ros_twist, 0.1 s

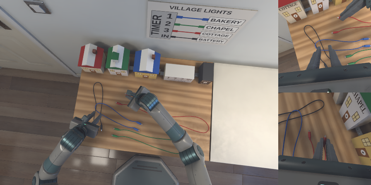R 685 172 55, 23 45 -86, 89 -45 0, 11. L 548 327 118, 50 -13 -86, -26 -97 0, 28. Base. Camera 487 72 1166, 20 4 -98, 11 -99 -2

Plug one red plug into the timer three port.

right_twist: {linear: {x: 0.047, y: -0.239, z: 0.015}, angular: {x: -0.01, y: 0.00, z: -0.82}}
right_gripper: {position: 0.000}
left_twist: {linear: {x: 0.000, y: 0.000, z: 0.000}, angular: {x: 0.00, y: 0.00, z: 0.00}}
left_gripper: {position: 0.028}
cmd_vel: {linear: {x: 0.000, y: 0.000}, angular: {z: 0.00}}
